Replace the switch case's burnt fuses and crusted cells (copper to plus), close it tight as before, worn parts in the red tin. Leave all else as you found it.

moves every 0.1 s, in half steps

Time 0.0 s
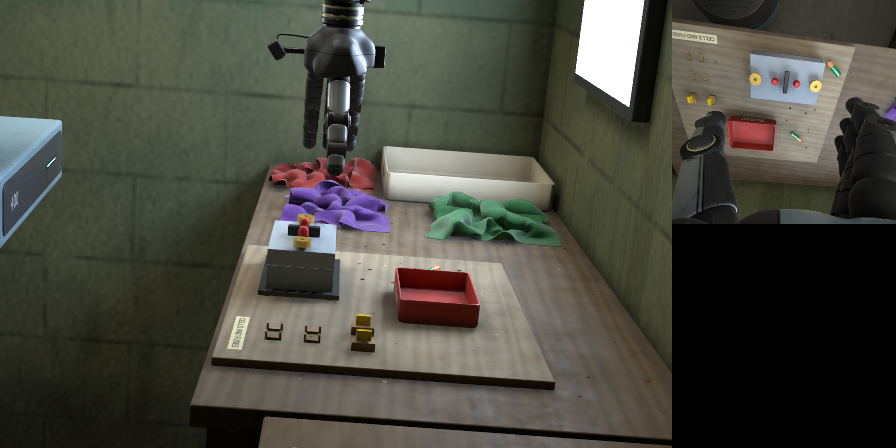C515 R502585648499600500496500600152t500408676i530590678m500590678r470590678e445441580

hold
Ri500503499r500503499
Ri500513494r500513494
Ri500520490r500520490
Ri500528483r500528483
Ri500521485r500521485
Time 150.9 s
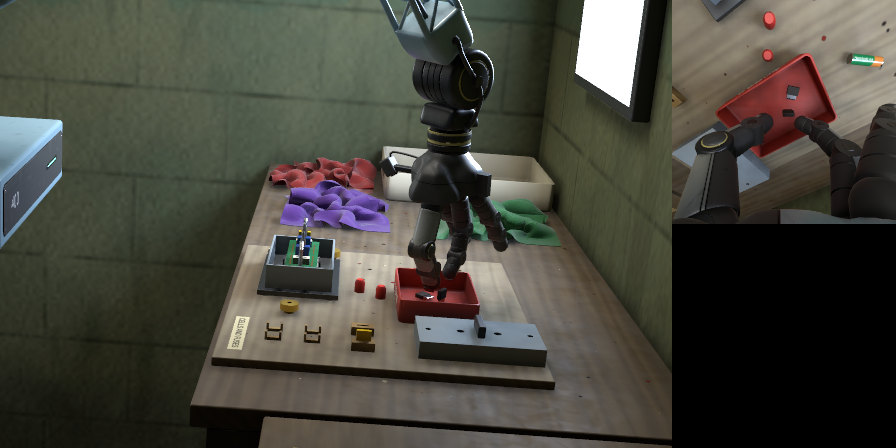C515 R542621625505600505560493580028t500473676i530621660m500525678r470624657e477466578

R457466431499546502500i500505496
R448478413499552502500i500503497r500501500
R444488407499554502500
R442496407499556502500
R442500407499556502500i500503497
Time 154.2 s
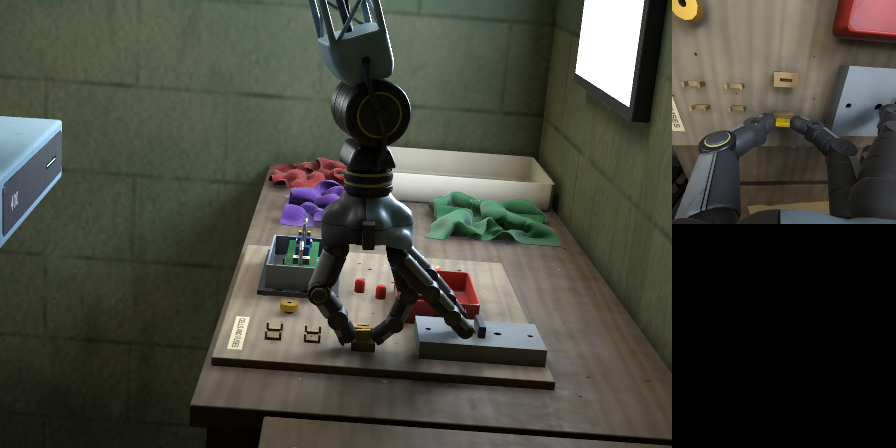C515 R514629581505600500600495499018t500477676i530621660m500518677r470622659e464453572

R500492500r500496503
R500488500t500506499i500494505r500494505
R500484500t500506499i500494504m500493498r500493505
R500480500i500495503m500491497r500493505
R500472500t500506498i500494504m500490497r500495503
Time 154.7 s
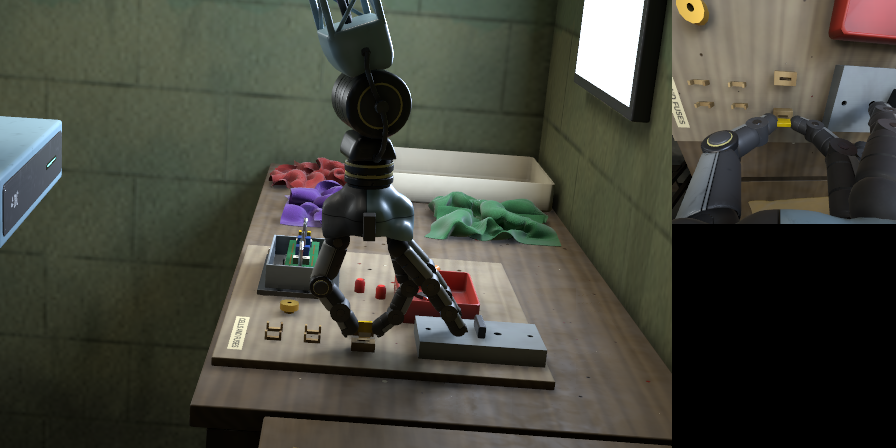C515 R514625581505600500600495499015t500480676i530612667m500518677r470613667e462451571

R498454506t500507498i500493505m500488496r500494504
R493438514t500508497i500492505m500487495r500493504
R483426541t500509497m500486495r500492505
R474426567500502500500t500510496i500495502m500485494r500493504
R467442592i500494503r500493504
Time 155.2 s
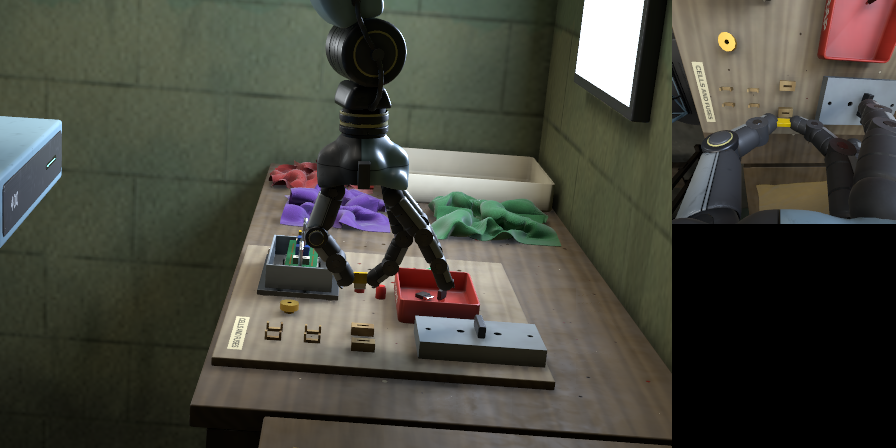C515 R511610589505600500600495498014t500480676i530603672m500517677r470603672e448442573

R461462603i500494503
R459482608i500494503r500495502
R457494612
R457498612500502500500r500497501
R457500612
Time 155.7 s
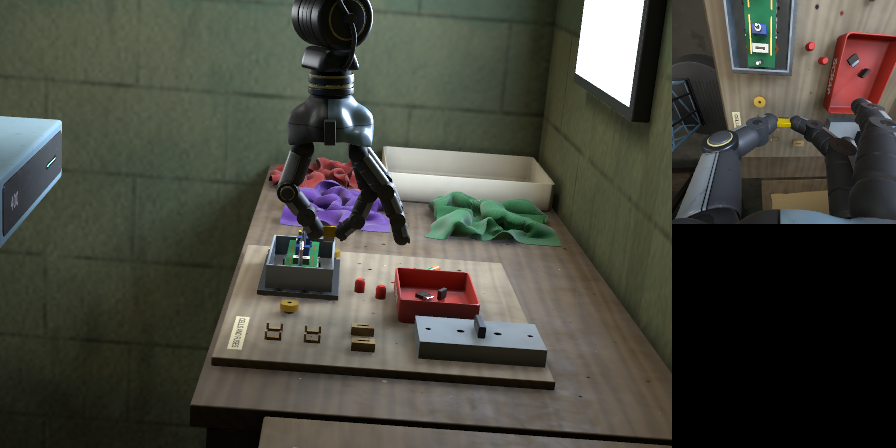C515 R501605616506600500600494498014t500480675i530596676m500517677r470596676e438439587

R459508608
R462518599
R474538565501500503500
R489550530502502501500e534528529
R498544506e532522516
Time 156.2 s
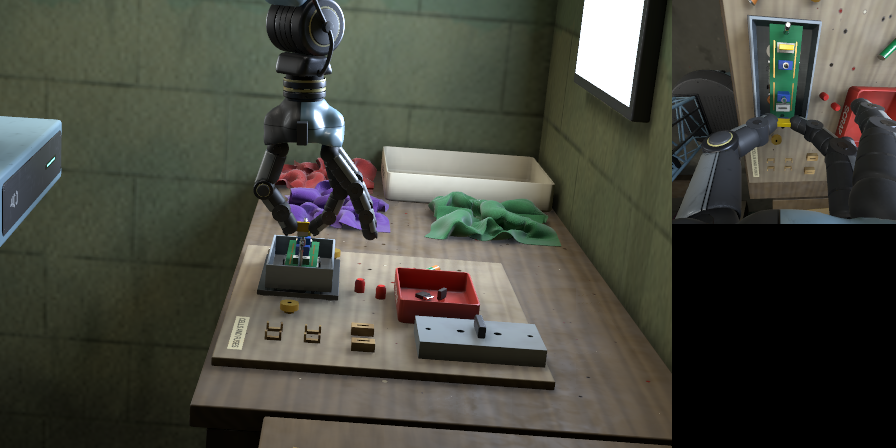C515 R493611637505600499600495497014t500480675i530596676m500517677r470596676e439444600

R501526498e519512507
hold
R500502500
hold
hold
hold
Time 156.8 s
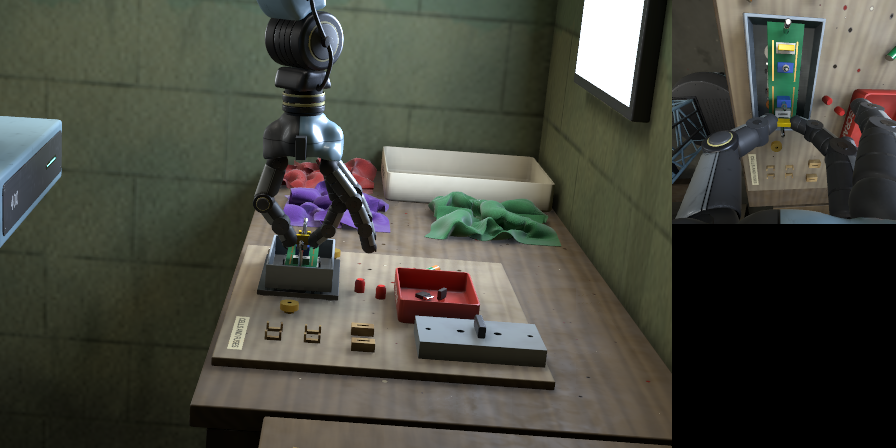C515 R493615637505600500600495496014t500480675i530596676m500517677r470596676e442446601

R500504500500496500500
R499510502500494500500
R499512502500494500500
R500510500
R501506498
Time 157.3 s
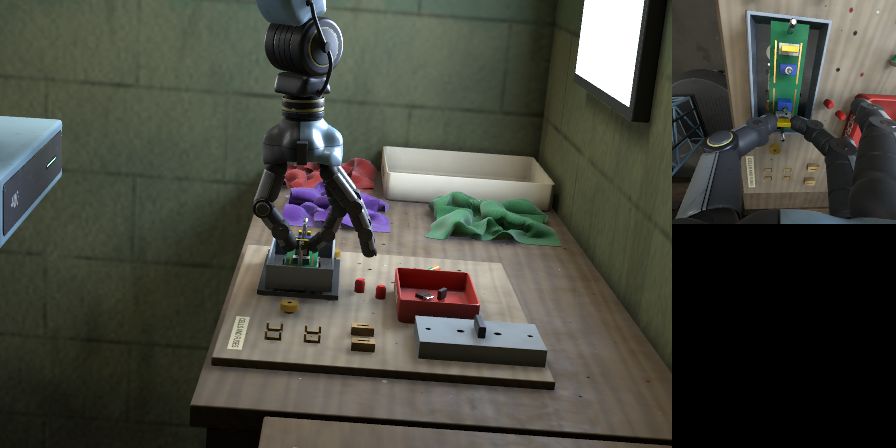C515 R493617637505600500600495500014t500480675i530596676m500517677r470596676e443447602

R501506498
hold
R500504500
hold
hold
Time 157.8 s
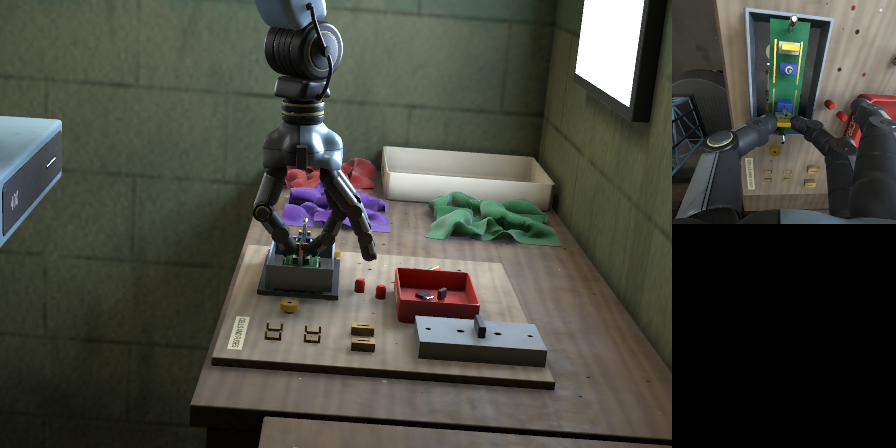C515 R493618637505600500600495500014t500480675i530596676m500517677r470596676e444448603

hold
R500502500
R500506500
R500508500
R500506500
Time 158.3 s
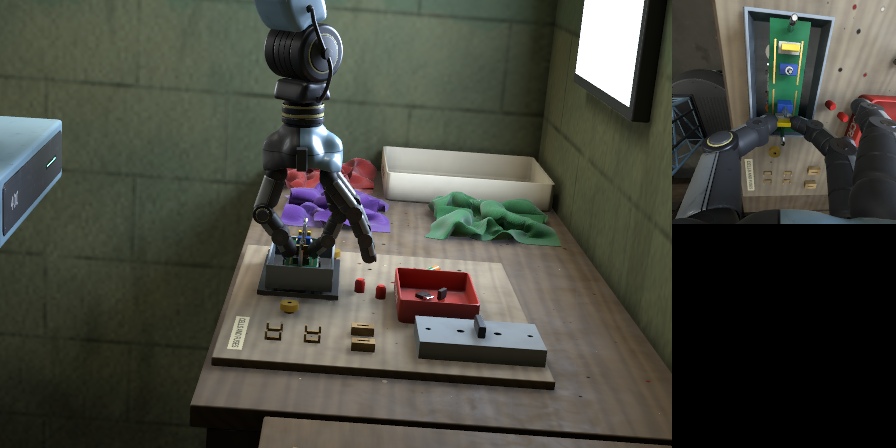C515 R493619637505600500600495500014t500480675i530596676m500517677r470596676e445448603

R500504500
hold
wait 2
Rt500505498m500492497
Rt500499500m500499500
Rm500501500
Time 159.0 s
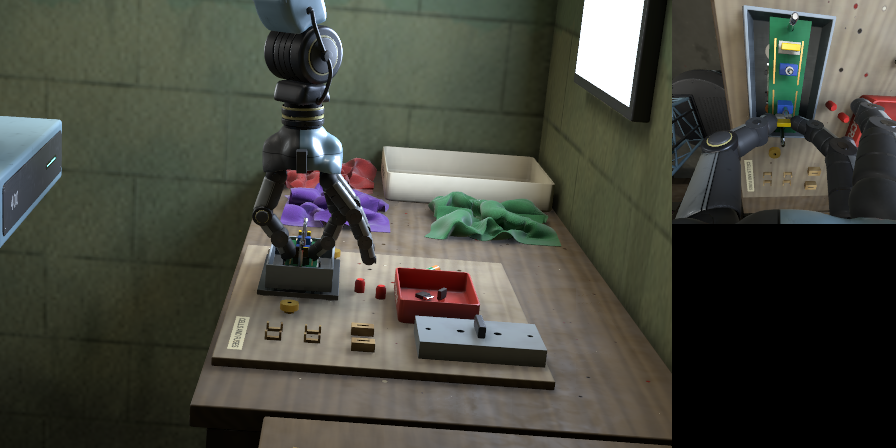C515 R493620637505600500600495500016t500479676i530596676m500518678r470596676e445448604

hold
Rt500499500m500501500
hold
Rt500495500i500502499m500504500r500502499
Rt500494500i500515492m500505500r500515492
Ri500517491r500520488
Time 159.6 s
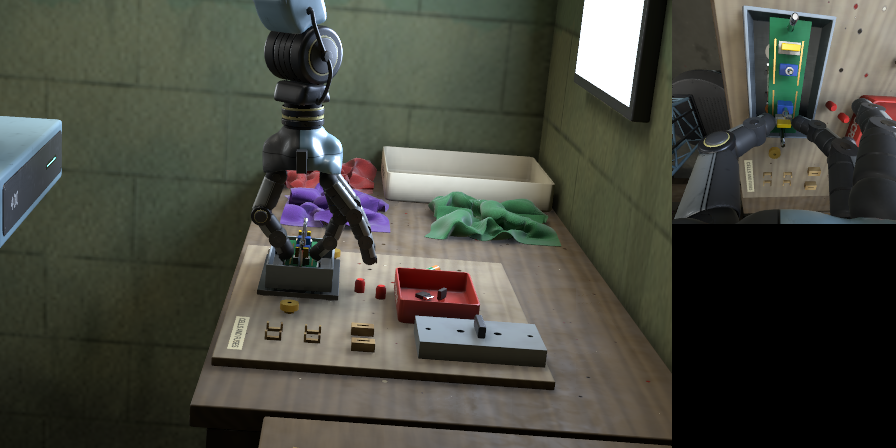C515 R493620637505600500600495500022t500476676i530597675m500521678r470597675e445448604

Rt500498500i500516490r500519488
R500498500i500515489r500514490
R500494500i500512490r500510493
R500488500i500509493m500501500r500507495
R499480497
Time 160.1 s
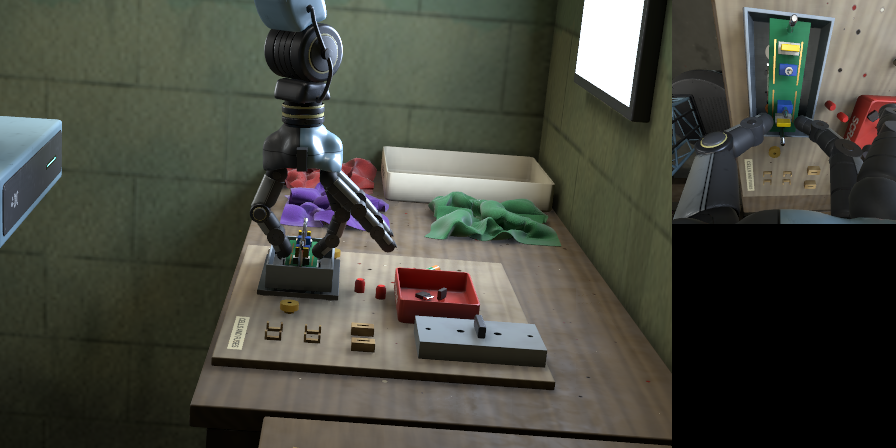C515 R493618637505600500600495500028t500473676i530623659m500524678r470623658e444448603

R499470502499500502500
R500458511499502502500r500501499
R502458535501502504500
R504468565500502506500r500503497
R506488579500502506500
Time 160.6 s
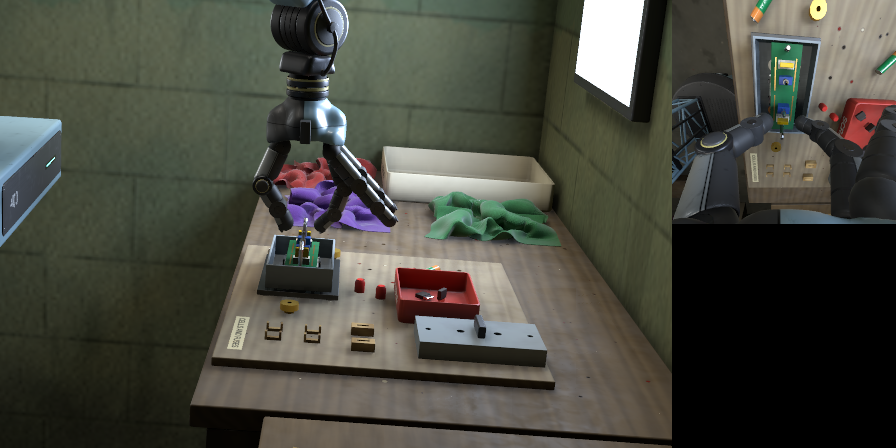C515 R493610644503600500600497498029t500473676i530624657m500525678r470623659e441445602

R503506569501502504500
R501516543501502503500
R501514520501502503500i500500499
R500510506
Ri500501499
